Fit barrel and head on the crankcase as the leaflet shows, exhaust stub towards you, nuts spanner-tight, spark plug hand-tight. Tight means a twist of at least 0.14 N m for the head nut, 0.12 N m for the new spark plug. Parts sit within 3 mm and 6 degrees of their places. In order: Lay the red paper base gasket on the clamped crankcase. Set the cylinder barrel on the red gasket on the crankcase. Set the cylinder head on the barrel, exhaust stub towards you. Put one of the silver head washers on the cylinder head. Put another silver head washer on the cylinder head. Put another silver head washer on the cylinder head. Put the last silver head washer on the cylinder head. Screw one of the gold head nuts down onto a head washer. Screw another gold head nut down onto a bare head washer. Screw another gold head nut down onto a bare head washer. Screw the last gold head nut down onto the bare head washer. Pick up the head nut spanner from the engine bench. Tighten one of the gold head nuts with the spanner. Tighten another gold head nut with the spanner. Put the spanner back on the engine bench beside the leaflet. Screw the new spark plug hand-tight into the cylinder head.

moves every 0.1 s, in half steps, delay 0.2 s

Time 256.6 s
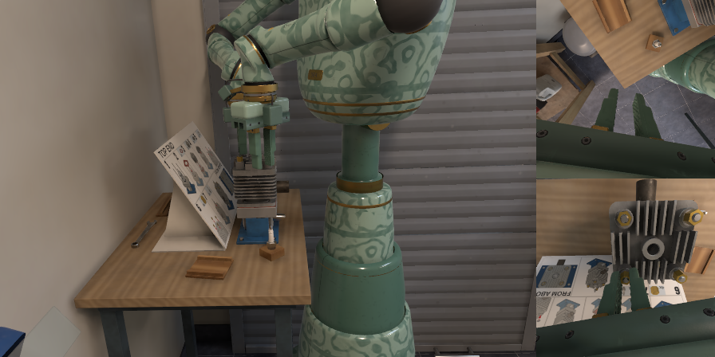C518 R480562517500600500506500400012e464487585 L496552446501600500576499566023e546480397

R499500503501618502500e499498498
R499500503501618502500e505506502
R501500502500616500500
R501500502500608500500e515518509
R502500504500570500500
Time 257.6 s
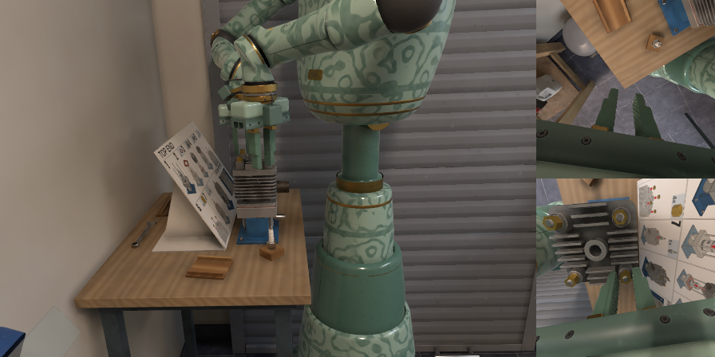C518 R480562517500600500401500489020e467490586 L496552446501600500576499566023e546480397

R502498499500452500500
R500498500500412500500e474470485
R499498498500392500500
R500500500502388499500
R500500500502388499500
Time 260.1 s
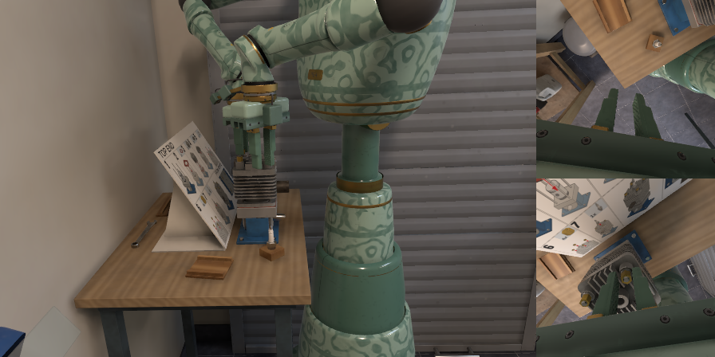C518 R480562517500600501539499592020e450460563 L496552445501600500576499566023e546480397

hold
hold
hold
R502500499500506500500
R502500499498542501500
R502500499498580501500
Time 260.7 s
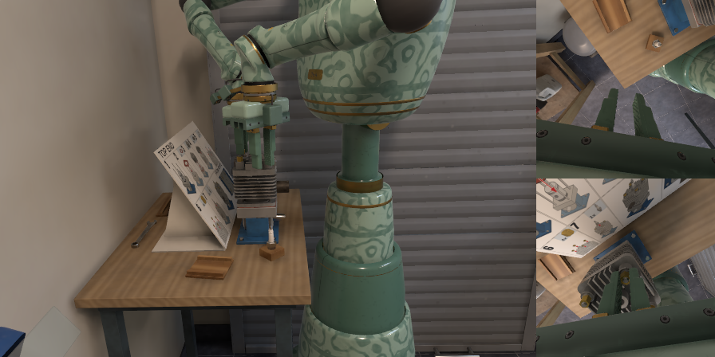C518 R480562517500600501539499592012e450460564 L496552446501600500576499566023e546480397

R502500499498598501500
R502500499498602501500
R502500499498604501500
R502500499498602501500
R502500499498602501500e515530524
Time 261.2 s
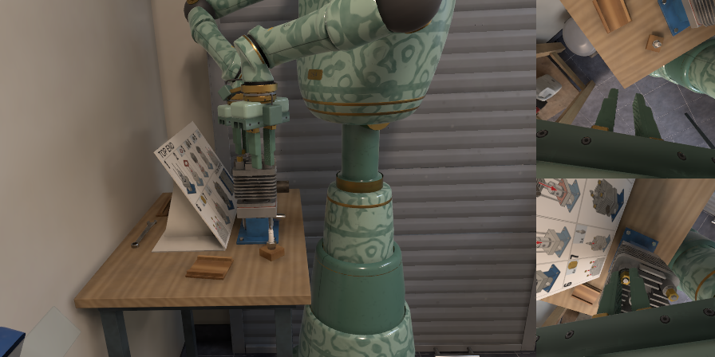C518 R480562517500600501588500547012e452468571 L496552446501600500576499566023e546480397

R500500500498602501500
R500500500498602501500
R500500500498600501500
R500500500498600501500
R500500500499600503500
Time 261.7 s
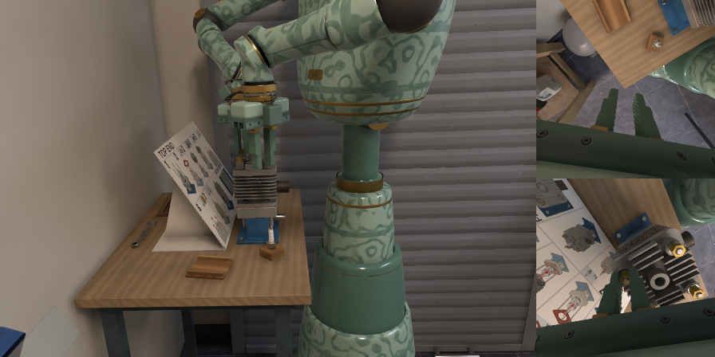C518 R480562517500600501589500455012e456476578 L496552446501600500576499566023e546480397

R500500500499602503500
R500500500498598501500
R498500501500580500500
R499500503500558500500e509510505
R499500503500550500500e500498500
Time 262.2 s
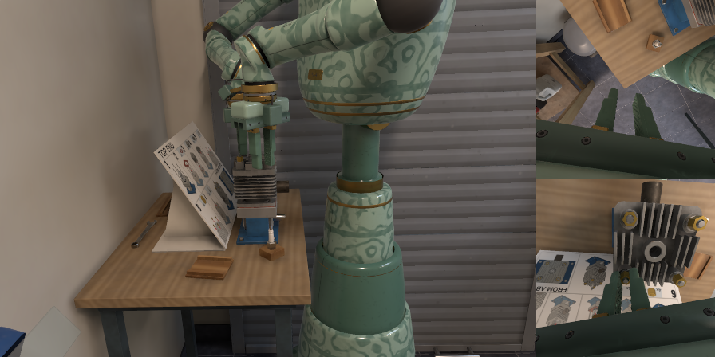C518 R480562517500600500516500401012e463485584 L496552446501600500576499566023e546480397

R499500503501548502500
R499500503501546502500e500502500
R499500503500546500500e495496498
R499500503500548500500
R500500500500500500500
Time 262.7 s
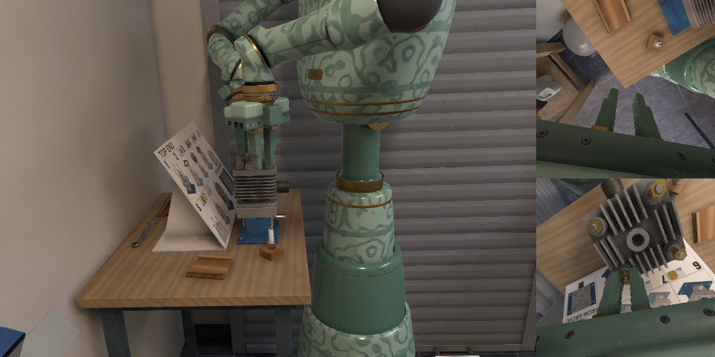C518 R480562517500600500467500406012e464487585 L496552446501600500576499566023e546480397

hold
hold
hold
hold
R501500502500498500510
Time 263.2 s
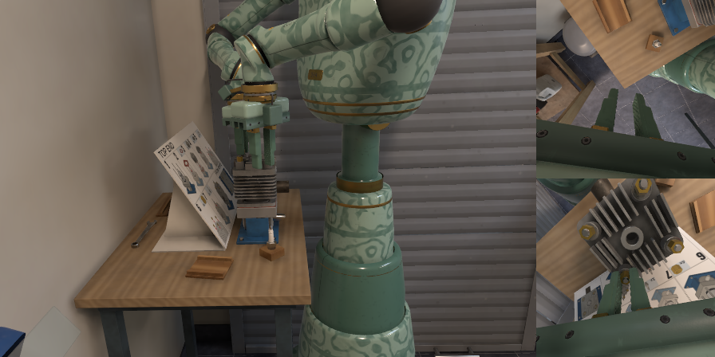C518 R480562517500600500458500409012e463486584 L496552446501600500576499566023e546480397

hold
hold
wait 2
R499486498
R495464498
R467462495
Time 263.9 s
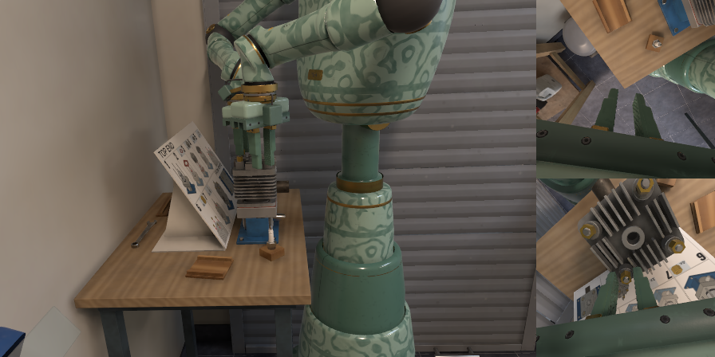C518 R480562517500600500459500409022e463486585 L496552446501600500576499566023e546480397

R429478487
R417488468
R433490446
R468488435
R508490442 L502500499
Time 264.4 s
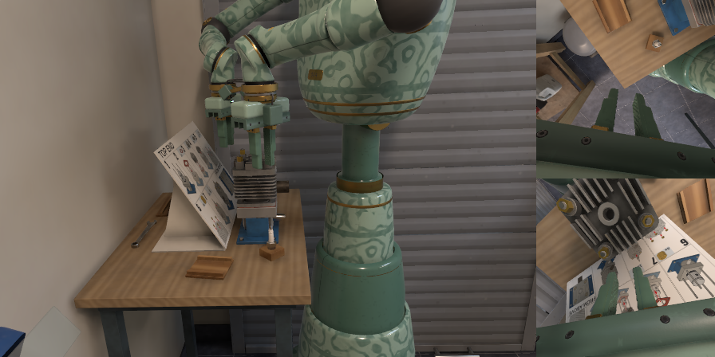C518 R468555514500600500459500409022e460481583 L496552446501600500576499566023e546480397

R521494463498500501500
R512496486
hold
hold
hold
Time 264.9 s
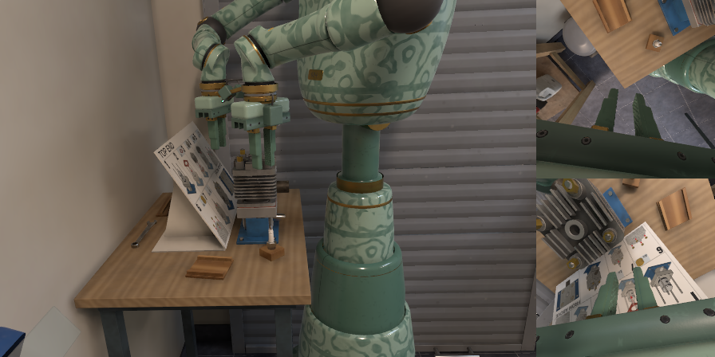C518 R466553502500600500459500409022e458482572 L496552446501600500576499566023e546480397

R502500499 B500500505
B500500519
B500500536
B500500550
B500500560
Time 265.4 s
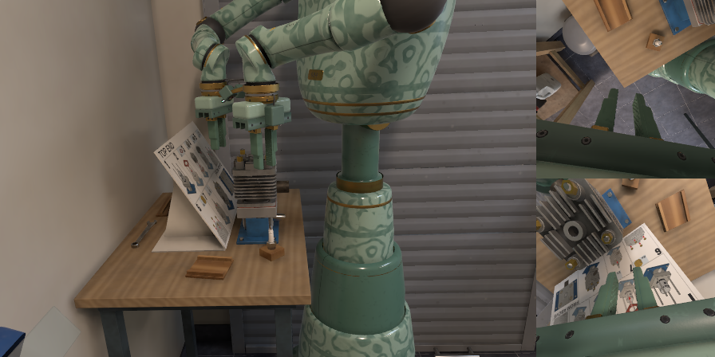C518 R467554500500600499461500408022e457482570 L497552444501600500574499567023e549480397

B500500564
B500500561
B500500553
B500500540
B500500522
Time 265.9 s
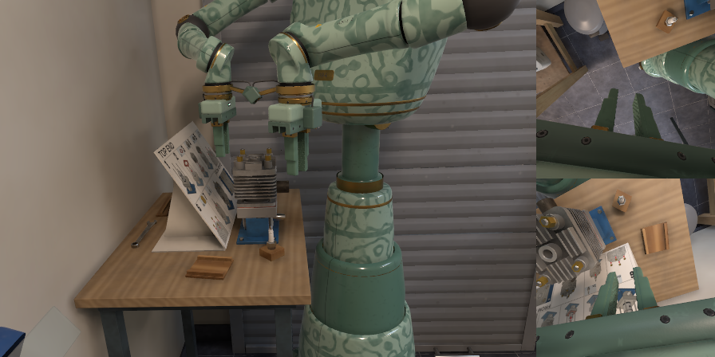C518 R472553480500600500481500402022e447482547 L514552433501600501558499582023e574480398

hold
hold
hold
hold
hold
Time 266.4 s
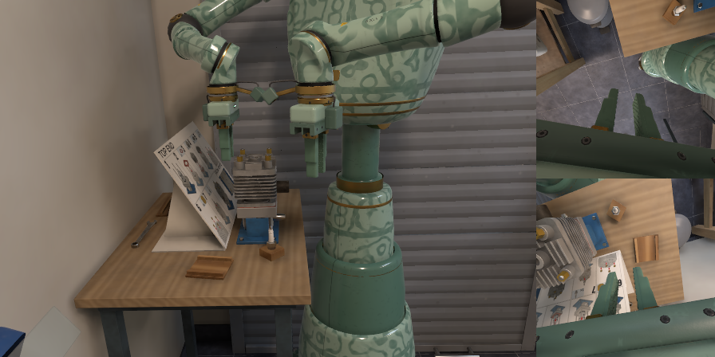C518 R475554474500600500489500401022e445482538 L520552429501600501551499586023e583480399

hold
R500508500e500510502 L500508502e498506498
R500522502e502528502 L500522502e498518498
R500536502e502544502 L500536500e498532496
R500548500e502552502 L500546498e498540496
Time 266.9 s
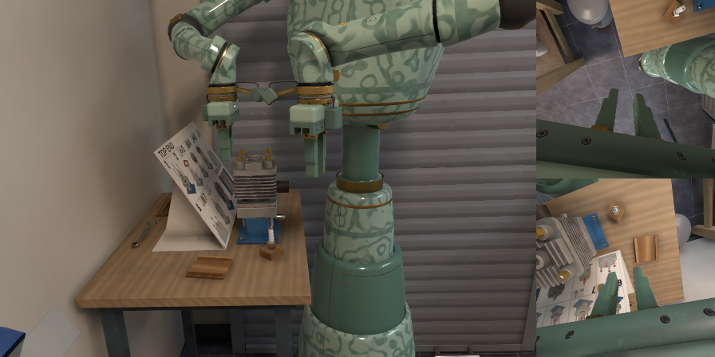C518 R475554474500600500489500401022e445483538 L520553430501600501552499586023e583481399

R500554500e504556502 L502554500e498546498
R502550500e504552502 L500550500e498544498
R502542500e500546500 L500542500e498540498
R500540502e500544500 L500540500e498538496
R500538502e498544500 L502538502e498538496
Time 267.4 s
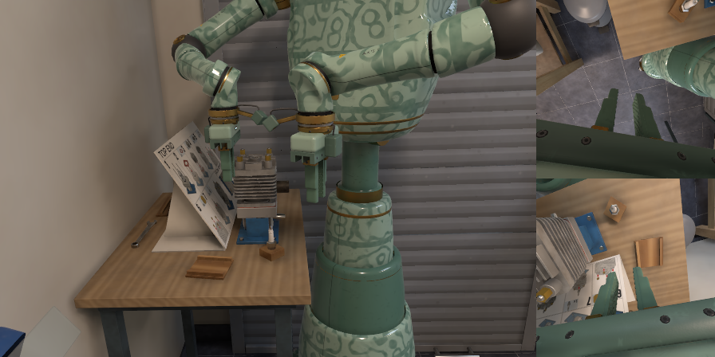C518 R475567474501600500489500401022e446497539 L520566430501600501552499586023e582491399

R500538500e498544500 L500538502e498538496
R500540500e500546500 L500540500e498538496
R500536500e498544500 L500536500e495536494
R500522500e494536501 L500522500e497526490
hold
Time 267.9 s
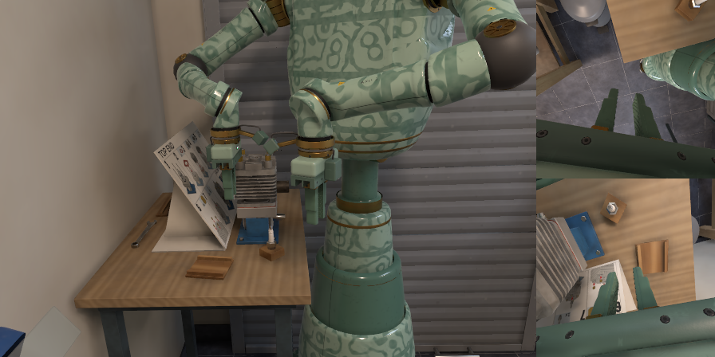C518 R475578474500600500489500401022e446509539 L520577430501600501551499586023e581502398

hold
hold
L502502502
hold
R496496502500504500503
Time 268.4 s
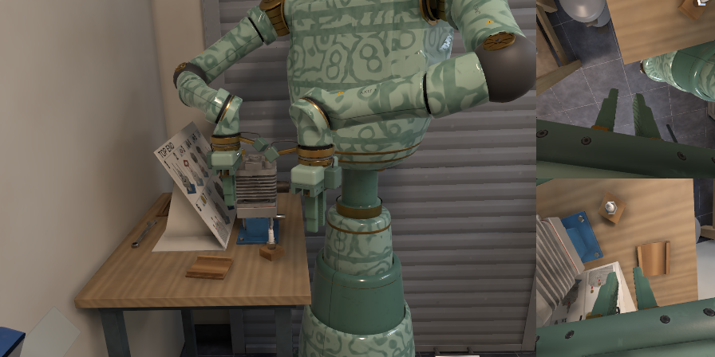C518 R475581474500600500489500401022e445513539 L520579429501600501551499586023e581505396

R485480513500514500500e485478511
R470458525500526500506e474464526
R453438536500538500500
R440424544500548500505
R434416548500554500500
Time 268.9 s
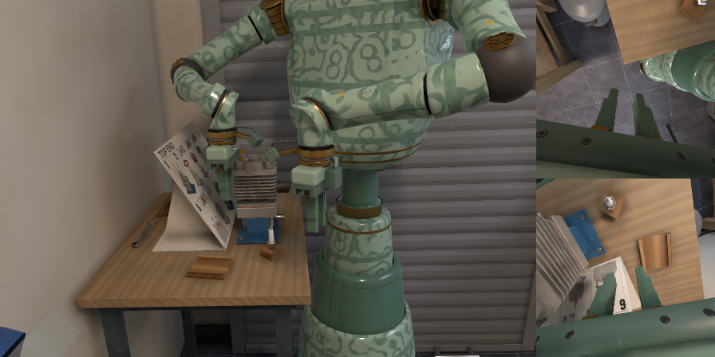C518 R471576476500600499479499402028e442509542 L520580429501600501551499586023e581505396

R432414552502556498504
R428414553502558498500
R425418555502560500505
R415430562502562500500
R408446569500562500503
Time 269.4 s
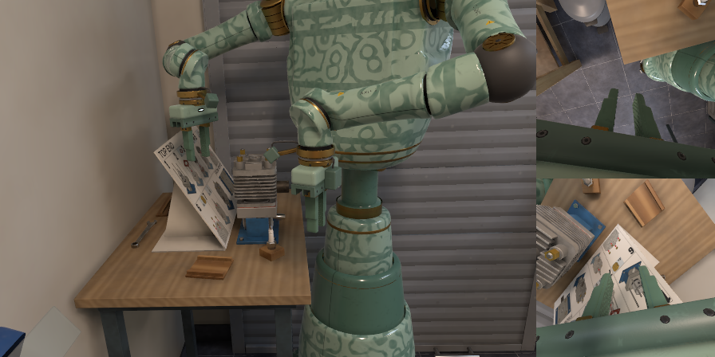C518 R453554489501600499435500424037e437497560 L520580429501600501551499586023e581505396

R400466575500564500500
R397482578502562500500
R400494571502558500500
R415500562500548500503
R436500548500536502500
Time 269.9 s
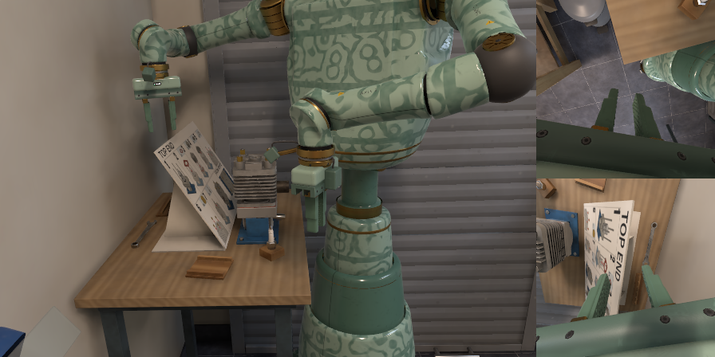C518 R428542508501600499404501473045e439487579 L520580430501600501551499586023e581505396

R459500532500524502500
R479500516500512502500
hold
R500498500
hold
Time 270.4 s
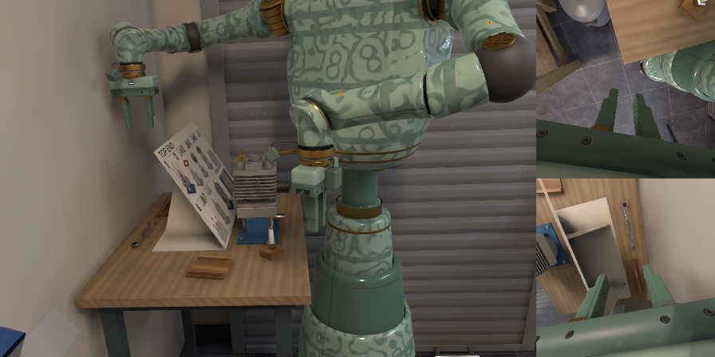C518 R413542519501600499400501503048e441484586 L520580430501600501551499586023e581505396

Re498492498
Re498484500
Re496478498
Re496476498
Re496478496
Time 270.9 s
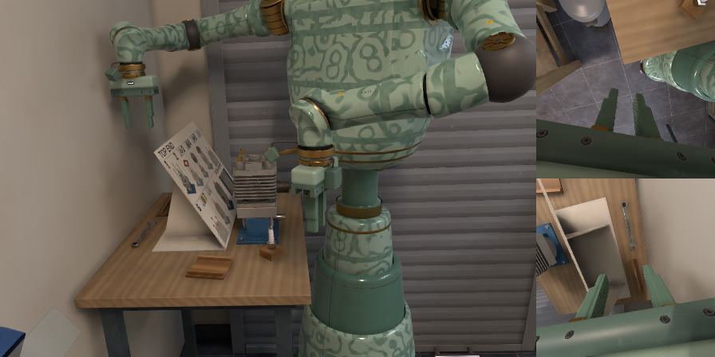C518 R413542519500600499400500503048e441482586 L520579430501600501551499586023e581505396

Re496476496
R502500500e496474496
Re498478498
Re498480498
Re495476494
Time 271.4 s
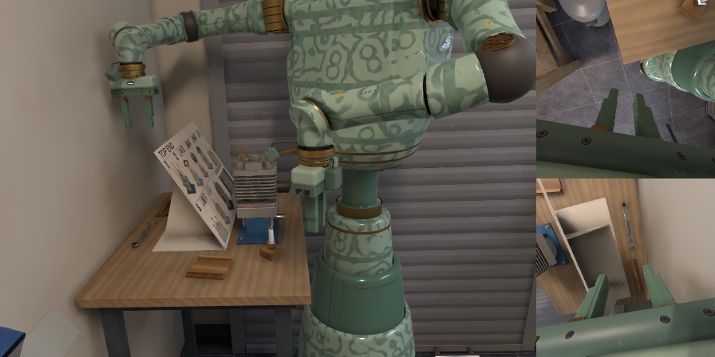C518 R413542519500600500400500503048e440476585 L520580429501600501551499586023e581505396

hold
hold
hold
R500522502
R500548500
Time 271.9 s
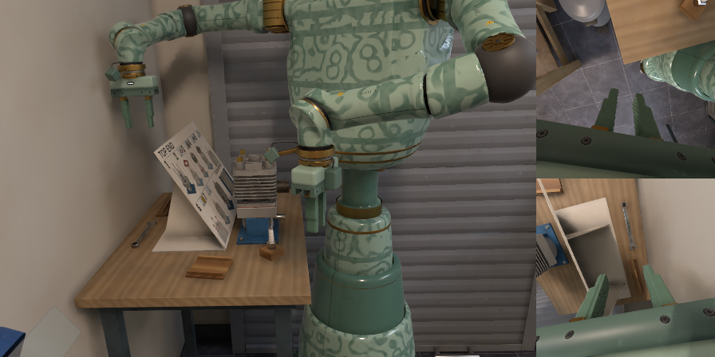C518 R413542519500600500400500503048e440472585 L520580429501600501551499586023e581505396

R500570500
R500584502
R500596502500502500500
R502598502e489528467
R502598502500500500500
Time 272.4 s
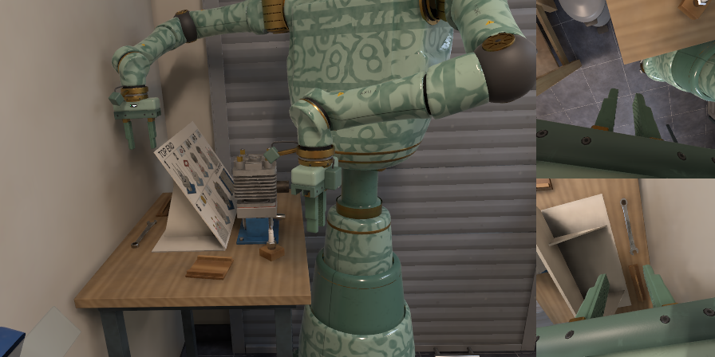C518 R413559519501600500400501503048e439476582 L520580429501600501551499586023e581505396

R498596500
R498594500
R496588500
R496584502
R494582501
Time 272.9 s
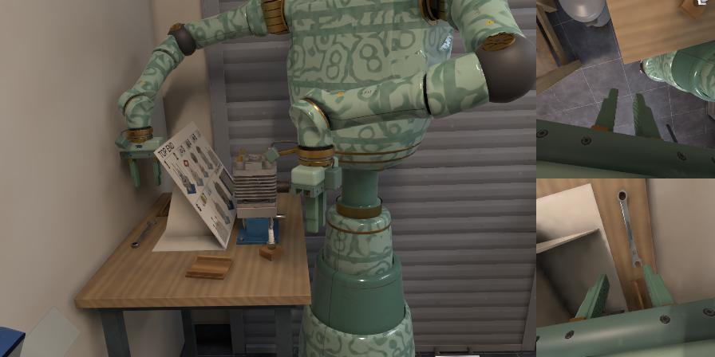C518 R412585519501600500400501504048e436486573 L520580429501600501551499586023e581505396

R496572500
R498560500
R498550500
R500540500
R500522500
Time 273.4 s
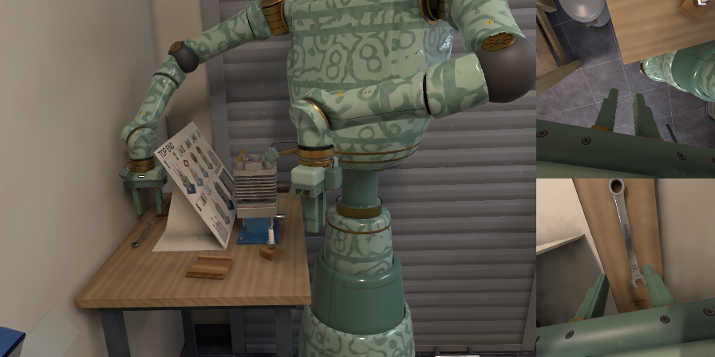C518 R411605519501600500400501504048e438498564 L520580429501600501551499586023e581505396

hold
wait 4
R500498500
hold
hold
hold
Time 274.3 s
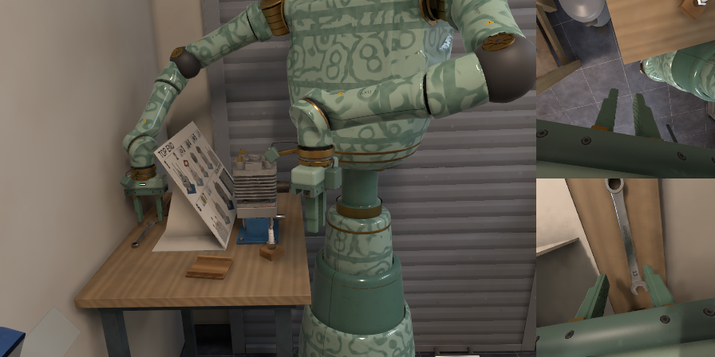C518 R411609519501600500400501504048e439502561 L520580430501600501551499586023e581505396

R500516498500498500500
R500532496
R502532498500498500500
R500524498
R500514502
hold
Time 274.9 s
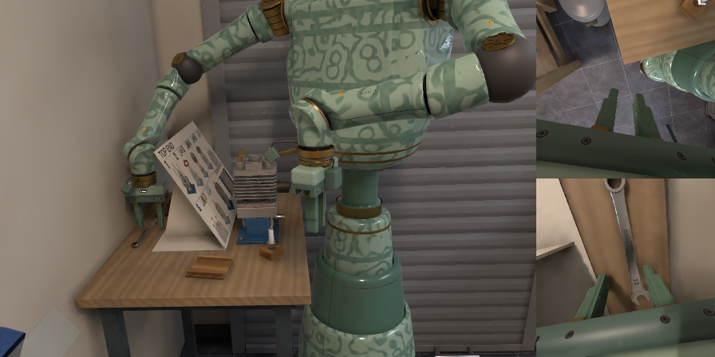C518 R411615518501600500400501502048e440506558 L520580429501600501551499586023e581505396

hold
R500498500
R500498500500500500460
R500498500500500500460
R500500500500500500460
hold
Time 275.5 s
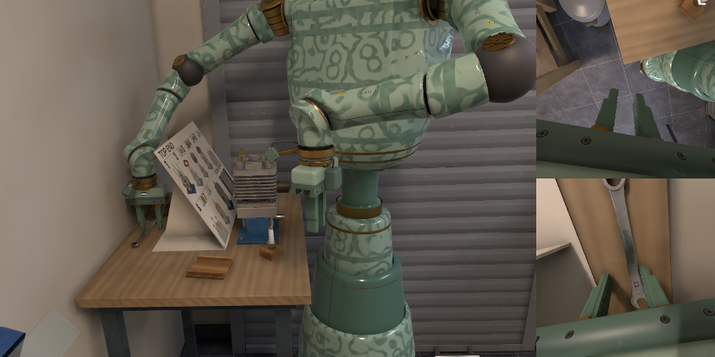C518 R411616518501600500400501502024e441507557 L520580429501600501551499586023e581505396

hold
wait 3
R502486500
R502470500
R500450502
R502434502e480450526
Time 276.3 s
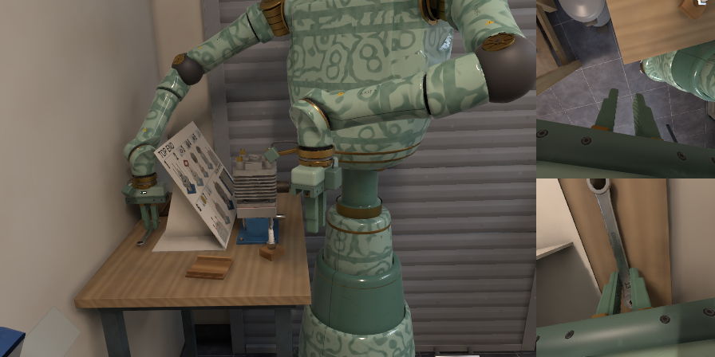C518 R411614518501600500400501502014e441507557 L520580429501600501551499586023e581505396

R504418502
R506404501
R508398501
R506394499
R504392500
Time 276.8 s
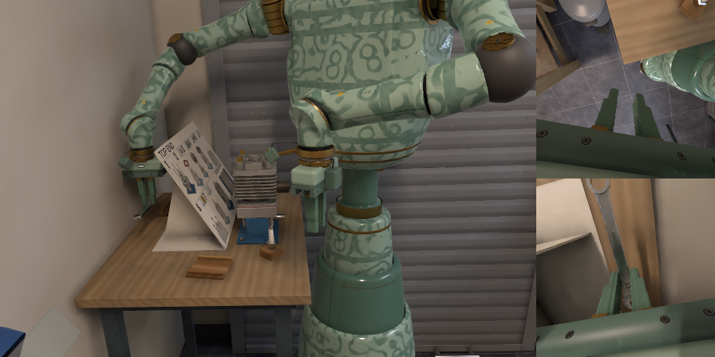C518 R412593518500600500400500502014e437493567 L520580429501600501551499586023e581505396

R504386500
R502384500
R502382500
R504382498502498500500
R511390493502490500500
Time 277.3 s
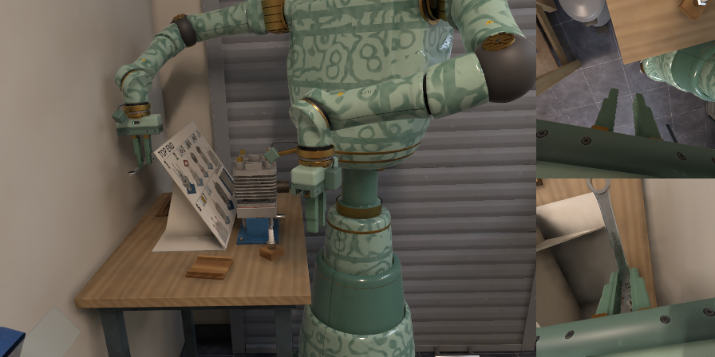C518 R413564518500600500400500502014e438479579 L520580430501600501551499586023e581505396

R538416474500468498500e500472504
R566448456500446498500e493478485
R583478442500432500500
R591498438500426500500
R593510439500424498500
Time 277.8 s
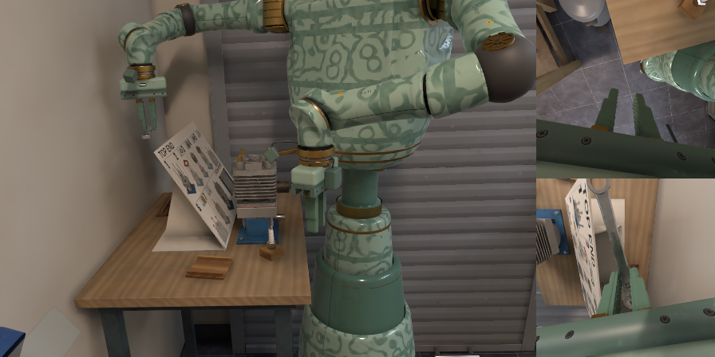C518 R423542512500600500404500473014e438471582 L520580430501600501551499586023e581505396

R593514439500424498500
R587514442500428500500
R579512447500434500500e486496431
R564510458500446498500e491494441
R547506470498462498500
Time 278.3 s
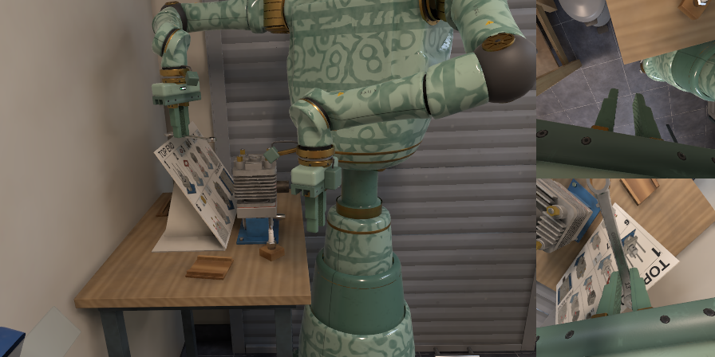C518 R447545496500600501443501418014e434471566 L520580429501600501551499586023e581505396

R525504484498480498500
R508500495
R502498500500500500500
hold
hold
